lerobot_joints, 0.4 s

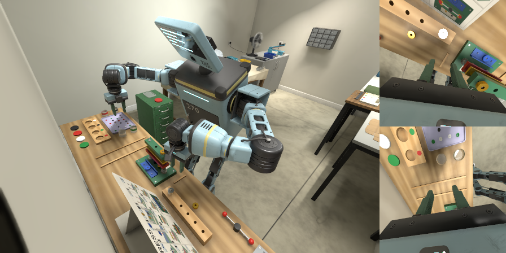R joints 108 68 -72 118 95 -104 -34, 414 -342 221, -1 -1 -100, -99 11 1, 46. L joints 116 40 -94 117 -88 87 -94, 424 148 155, 0 -1 -100, 16 -99 1, 39. Torso joints 444. Base. Camera 804 539 761, -62 -54 -58, -68 73 5
{"right_j1.pos": 107.9, "right_j2.pos": 68.3, "right_j3.pos": -72.0, "right_j4.pos": 118.0, "right_j5.pos": 95.4, "right_j6.pos": -103.8, "right_j7.pos": -33.8, "right_grip.pos": 42, "left_j1.pos": 115.9, "left_j2.pos": 39.8, "left_j3.pos": -93.7, "left_j4.pos": 117.2, "left_j5.pos": -88.1, "left_j6.pos": 87.0, "left_j7.pos": -93.8, "left_grip.pos": 35, "t1.pos": 443.8, "forward.pos": 0.0, "left.pos": 0.0, "turn_left.pos": 0.0}

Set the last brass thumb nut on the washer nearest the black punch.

{"right_j1.pos": 108.0, "right_j2.pos": 68.2, "right_j3.pos": -71.9, "right_j4.pos": 118.0, "right_j5.pos": 95.5, "right_j6.pos": -103.9, "right_j7.pos": -33.8, "right_grip.pos": 42, "left_j1.pos": 112.2, "left_j2.pos": 51.2, "left_j3.pos": -97.7, "left_j4.pos": 117.8, "left_j5.pos": -93.8, "left_j6.pos": 82.9, "left_j7.pos": -87.1, "left_grip.pos": 35, "t1.pos": 443.3, "forward.pos": -0.1, "left.pos": 0.0, "turn_left.pos": 0.0}
